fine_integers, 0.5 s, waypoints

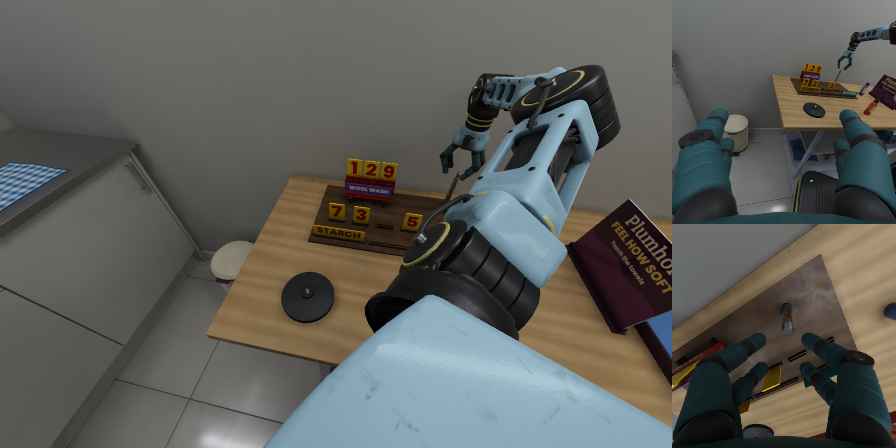R 165 -775 1004, 1 0 -100, -100 9 -1, 36, tips 19 -26 131, 19 26 131, -19 26 131, -19 -26 131. L 454 261 1114, 19 -95 -26, -95 -24 18, 112, tips 19 66 131, 19 -66 131, -19 -66 131, -19 66 131. Base. Head -54 47. Camera 98 -66 1427, 40 -55 -73, -81 -59 0
16458,-77490,100444,-21110,23157,-39,3598,1864,-2614,13096,1857,2604,13126,-1857,2575,13094,-1857,-2602,13134,45389,26063,111437,16463,-11010,10794,11170,1857,6612,13103,1857,-6616,13100,-1857,-6616,13100,-1857,6615,13100,0,0,0,-9415,8218

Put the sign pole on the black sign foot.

15930,-77758,99282,-21196,23166,13,2969,1864,-2114,13096,1857,2104,13126,-1857,2075,13094,-1857,-2002,13134,45452,26065,111407,16457,-11008,10804,11170,1857,6612,13103,1857,-6616,13100,-1857,-6616,13100,-1857,6616,13100,3,-5,0,-9401,8215
